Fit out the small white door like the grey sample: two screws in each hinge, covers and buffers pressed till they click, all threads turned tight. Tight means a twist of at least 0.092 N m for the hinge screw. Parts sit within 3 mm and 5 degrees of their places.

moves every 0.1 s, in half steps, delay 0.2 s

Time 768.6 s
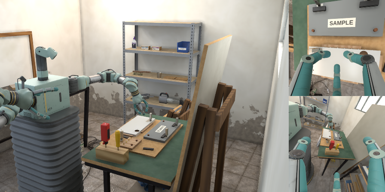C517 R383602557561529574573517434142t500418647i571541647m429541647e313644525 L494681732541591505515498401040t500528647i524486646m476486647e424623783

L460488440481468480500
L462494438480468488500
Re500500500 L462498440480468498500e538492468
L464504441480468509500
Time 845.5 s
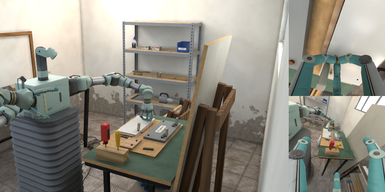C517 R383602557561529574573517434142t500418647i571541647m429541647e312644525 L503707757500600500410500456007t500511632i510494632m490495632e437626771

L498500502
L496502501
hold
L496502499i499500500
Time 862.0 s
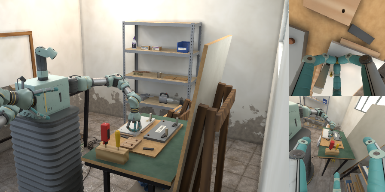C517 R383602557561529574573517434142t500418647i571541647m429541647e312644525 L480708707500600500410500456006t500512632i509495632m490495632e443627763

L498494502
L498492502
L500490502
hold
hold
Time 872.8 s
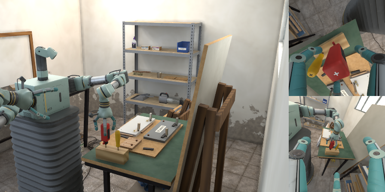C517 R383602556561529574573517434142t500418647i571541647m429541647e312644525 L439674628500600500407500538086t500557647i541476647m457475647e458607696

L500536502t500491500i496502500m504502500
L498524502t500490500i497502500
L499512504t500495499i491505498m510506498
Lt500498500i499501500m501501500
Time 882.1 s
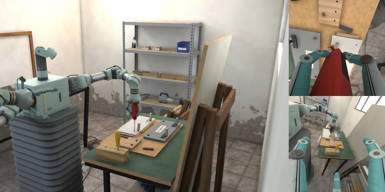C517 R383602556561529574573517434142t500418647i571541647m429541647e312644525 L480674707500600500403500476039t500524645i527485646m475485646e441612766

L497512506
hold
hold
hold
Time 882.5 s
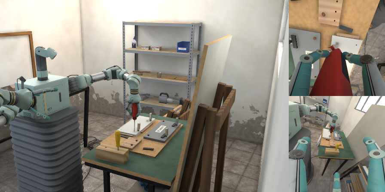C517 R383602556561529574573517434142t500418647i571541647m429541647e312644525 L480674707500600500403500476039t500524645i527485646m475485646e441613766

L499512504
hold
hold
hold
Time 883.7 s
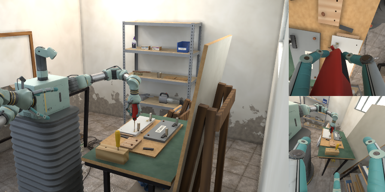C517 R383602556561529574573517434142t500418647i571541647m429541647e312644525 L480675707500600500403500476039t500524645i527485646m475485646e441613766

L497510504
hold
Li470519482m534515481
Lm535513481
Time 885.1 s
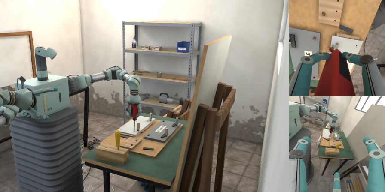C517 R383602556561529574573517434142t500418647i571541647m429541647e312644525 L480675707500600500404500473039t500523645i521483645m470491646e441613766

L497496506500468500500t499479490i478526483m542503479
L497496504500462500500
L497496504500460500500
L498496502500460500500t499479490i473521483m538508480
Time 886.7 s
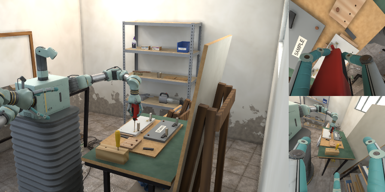C517 R383602557561529574573517434142t500418647i571541647m429541647e312644525 L480675707499600500423499436038t500523645i529490645m479483645e441614766

hold
hold
Li464510482m531518481
hold
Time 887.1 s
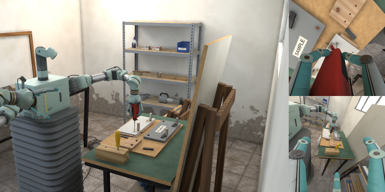C517 R383602557561529574573517434142t500418647i571541647m429541647e312644525 L480675708500600500423500436038t500523645i528488645m477484646e441614766

hold
L498488502
L498480502i464511481m532518480
L498478500
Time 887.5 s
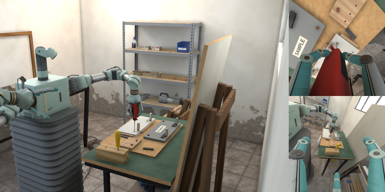C517 R383602557561529574573517434142t500418647i571541647m429541647e312644525 L480675708500600500423500436038t500522645i527487645m476485646e441614766

hold
hold
hold
hold
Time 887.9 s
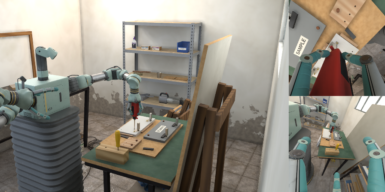C517 R383602557561529574573517434142t500418647i571541647m429541647e312644525 L480673707500600500423500436038t500522645i526486645m475486646e441613766

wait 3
L497492506500502500500
L498488510500506500500t500482492i466511482m534517479
L500480520500512498500
L501476531501520496500
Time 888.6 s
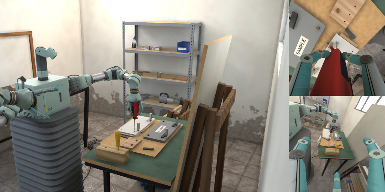C517 R383602557561529574573517434142t500418647i571541647m429541647e312644525 L480673708500600500423500436038t500522645i526486645m475486646e440613767

L505472540503528496500
L510472545503532496500
L515476539503532496500
L517482531503526496500
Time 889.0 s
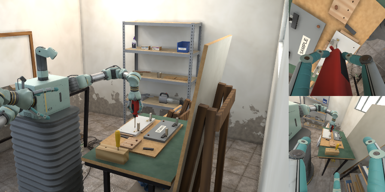C517 R383602557561529574573517434142t500418647i571541647m429541647e312644525 L481669713501600501416501446038t500523645i526485645m475486646e437612770

L513490521503518496500
L510496514502512498500
hold
Lm535517478
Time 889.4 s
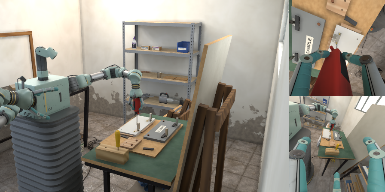C517 R383602557561529574573517434142t500418647i571541647m429541647e312644525 L484667718503600501409504460038t500523645i526485645m474486646e436612771

hold
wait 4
L498502500
L498510500
L496518499
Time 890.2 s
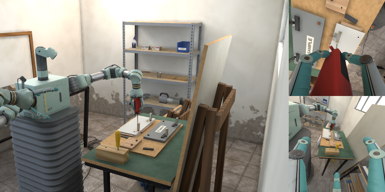C517 R383602557561529574573517434142t500418647i571541647m429541647e312644525 L484667719503600502408504461038t500523645i526485645m475486646e436612771

L496522499
L496520501
L498516502
L498512502t500483492m535516478
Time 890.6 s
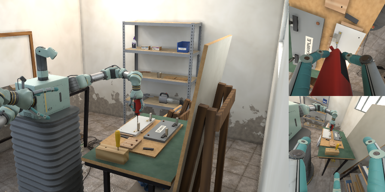C517 R383602557561529574573517434142t500418647i571541647m429541647e312644525 L484671719503600502408504461038t500523645i526485645m475486646e436613771

L498510500
L498508500
L498510502
Lm535515479
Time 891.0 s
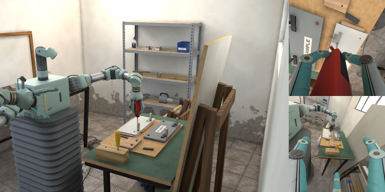C517 R383602557561529574573517434142t500418647i571541647m429541647e312644525 L484673718504600502408504461038t500522645i526485645m475486646e436614771

hold
L497510504
hold
L497510504
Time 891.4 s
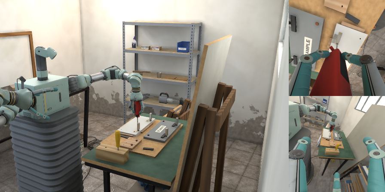C517 R383602556561529574573517434142t500418647i571541647m429541647e312644525 L484674718504600502408504461038t500522645i526485645m474486646e436614771

hold
hold
L497510504
hold
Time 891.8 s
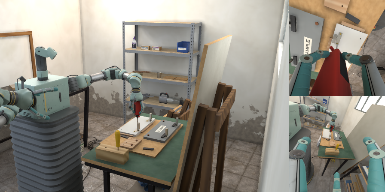C517 R383602556561529574573517434142t500418647i571541647m429541647e312644525 L484674718504600502408504461038t500522645i526485645m474485646e437614771

hold
Lt500484493m535515480
L497510504
hold
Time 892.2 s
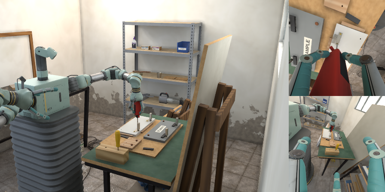C517 R383602557561529574573517434142t500418647i571541647m429541647e312644525 L484674718504600502408504461038t500522645i526485645m474485646e437614771

hold
hold
L499510504
hold
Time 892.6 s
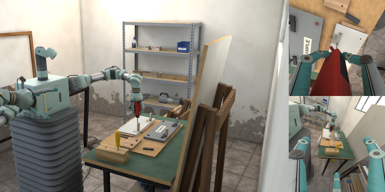C517 R383602557561529574573517434142t500418647i571541647m429541647e312644525 L484674718504600502408504461038t500522645i526485645m474485646e437615771

hold
L497510504
hold
hold
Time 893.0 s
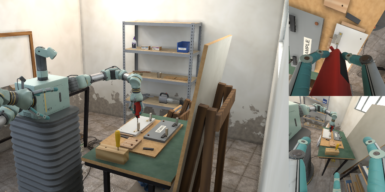C517 R383602557561529574573517434142t500418647i571541647m429541647e312644525 L484675718504600502408504461038t500522645i526485645m474485646e437615771

Lt499485493i466511481m535514479
L497510504
hold
hold
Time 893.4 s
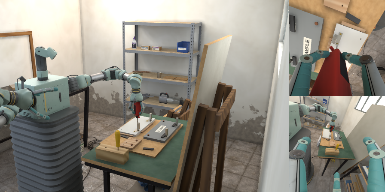C517 R383602557561529574573517434142t500418647i571541647m429541647e312644525 L484675718504600502408504461038t500522645i526485645m474485646e437615771

hold
L499508504
hold
L499510504
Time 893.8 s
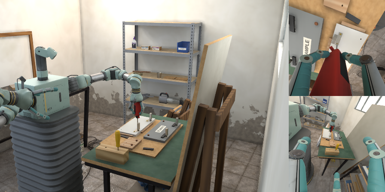C517 R383602557561529574573517434142t500418647i571541647m429541647e312644525 L484675718504600502408504461038t500522645i525484645m474486645e437615771

Lt499486494i468514482m538512479
hold
L497508506t499486494i471517483m540509479
hold
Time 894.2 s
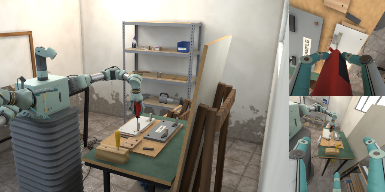C517 R383602556561529574573517434142t500418647i571541647m429541647e312644525 L484675718504600502408504461038t500522644i522481644m471488645e437615771

Lt499487494i473520483m542506479
Lt499487495i474522483m543504479
Lt499487495i474523483
L497502506502498502500t499487495i474524483m544503479
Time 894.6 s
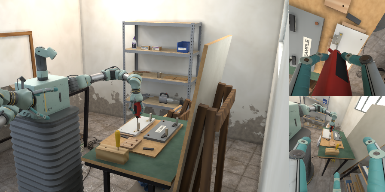C517 R383602556561529574573517434142t500418647i571541647m429541647e312644525 L484676718504600502409505459039t500521644i520479644m470490645e436615771

L497498504502488502500t498487494i475524483m544502478
L497496504500476500500t498487494i474525482m544502478
L498496502500468500500t498486494m544502478
L498496502500462500500t498486494i473523482
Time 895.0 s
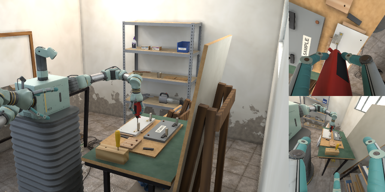C517 R383602557561529574573517434142t500418647i571541647m429541647e312644525 L485675718503600502412504452038t500522645i522482645m471488645e437615771

L498496500500458500500t498486494e508492489
L498496498500460500500t498486494m540506478
L500496498500466500500t498486494i468517482m539508478
L500496498500478500500t498486494i466515482m538512477
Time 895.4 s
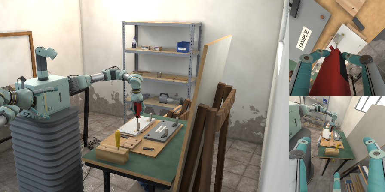C517 R383602557561529574573517434142t500418647i571541647m429541647e312644525 L484675718503600503427504431038t500522645i529488645m478483645e437614771

Lt498486494i465512482m536514476
Lt498486494i464511482m535514478
Lt499486494m534514478
Lt499486494i463511482m534515478
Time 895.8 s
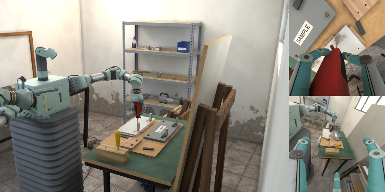C517 R383602557561529574573517434142t500418647i571541647m429541647e312644525 L485675718502600503434504425038t500522645i530489645m479482645e437614770

Lt499487494i463510482
hold
hold
Lt499487494i462509481m534516478
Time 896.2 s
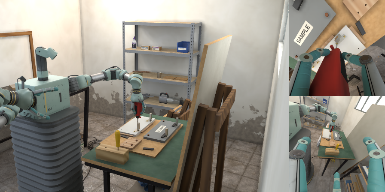C517 R383602557561529574573517434142t500418647i571541647m429541647e312644525 L485675718502600503434504425038t500522645i530488645m479482645e437614770

hold
hold
L498486502t499487494i462509481m533516478
L498478502
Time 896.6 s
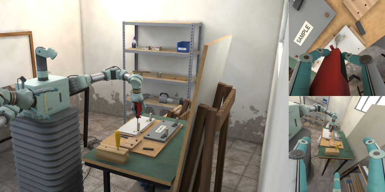C517 R383602557561529574573517434142t500418647i571541647m429541647e312644525 L485675718502600503434504425038t500522645i529488645m478483645e437614770

L498478502
Lt499486494i462508481m533515479
hold
hold
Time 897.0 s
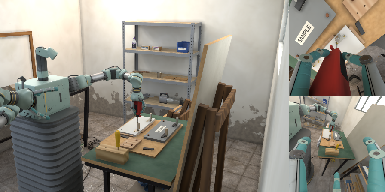C517 R383602557561529574573517434142t500418647i571541647m429541647e312644525 L485673718502600503434504425038t500522645i529487645m477484645e437614770

Lt499486494m533514480
hold
hold
L501492508
L506488521500502500500
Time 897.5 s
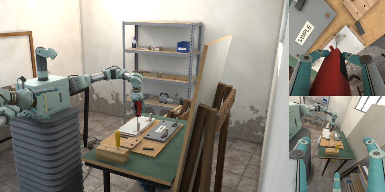C517 R383602557561529574573517434142t500418647i571541647m429541647e312644525 L485673718502600503434504425038t500522645i528486645m477485645e437614770

L516484544500506500500i462509481m533515480
L527482566500508500500
L539480590498510498500t500487494i461509480
L545478608498512498500
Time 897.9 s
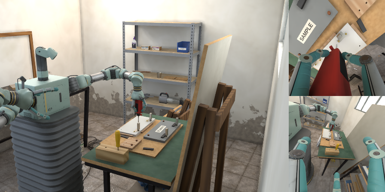C517 R383602557561529574573517434142t500418647i571541647m429541647e312644525 L487671724502600503432504427038t500522645i527485646m476485645e435614772

L550478617496514499500
L550478617498516500500
L544482604498514500500
L535486586500512498500
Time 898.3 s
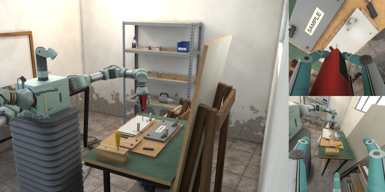C517 R383602557561529574573517434142t500418647i571541647m429541647e312644525 L496668744503600500427502432038t500522645i526484645m475487645e432614776

L524490559m535512480
L516492537500504498500
L507494518
Li464512480m536511480
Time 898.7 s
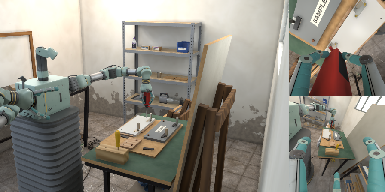C517 R383602557561529574573517434142t500418647i571541647m429541647e312644525 L502667756503600500423502436038t500522645i526484645m474487645e432614776

Lt499487494
L496494499t499487494
Lt499487494
Lt499487494
Lt499487494m536511480
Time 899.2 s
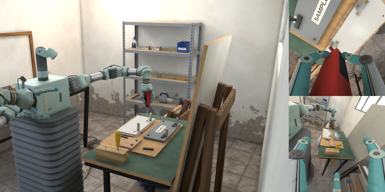C517 R383602557561529574573517434142t500418647i571541647m429541647e312644525 L502667757503600500423502436038t500522645i526484645m475486645e432614776

Lt499487494
L496494497t499487494
Lm536510480
Lt499487495i465512481
L496494499t499487495
Lt499488495
Lt499488494
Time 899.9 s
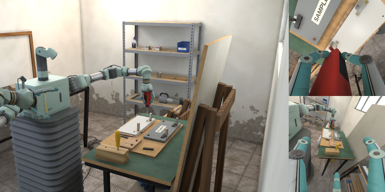C517 R383602557561529574573517434142t500418647i571541647m429541647e312644525 L502667757503600500423502436038t500522645i526484645m475486645e432614776

Lt499487494
Lt499488494m536510480
Lt499488494
Lt499488494
Lt499488495
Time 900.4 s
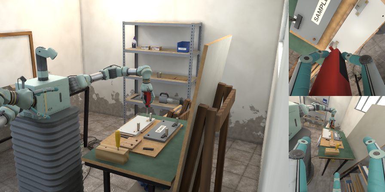C517 R383602557561529574573517434142t500418647i571541647m429541647e312644525 L502667757503600500423502436038t500522645i526484645m475485645e432614776

Lt499488495
Lt499488495
Lt499488495
Lt499488495
Lt499488495
Lt499488495
Lt499488495
Lt499488495
Lt499488495
Lt499488495
Lt499488495
L496498499t499488495m537510480
L496506499t499488495
L496514499t499488495
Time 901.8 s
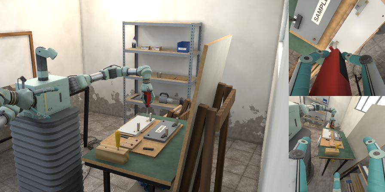C517 R383602557561529574573517434142t500418647i571541647m429541647e312644525 L502667757503600500423502436038t500522645i526485645m475485645e432614776

L496520499t499488495
L496522499t499488495
L496518499t499488495
L498514500t499488495
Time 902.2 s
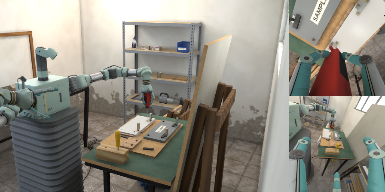C517 R383602557561529574573517434142t500418647i571541647m429541647e312644525 L502671757503600500423502436038t500522645i526485645m475485645e432615776

L498510500t499488495
L498508500t499488495m537510480
L496510501t499489495
L498510502t499489495
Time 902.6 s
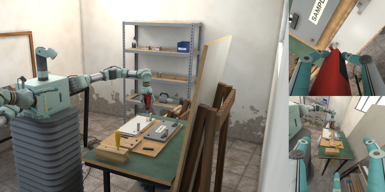C517 R383602557561529574573517434142t500418647i571541647m429541647e312644525 L502673757504600500423503436038t500522645i526484645m475485645e432616776

Lt499489495
Lt499489495
L497510504t499489495i464511481
Lt499489495
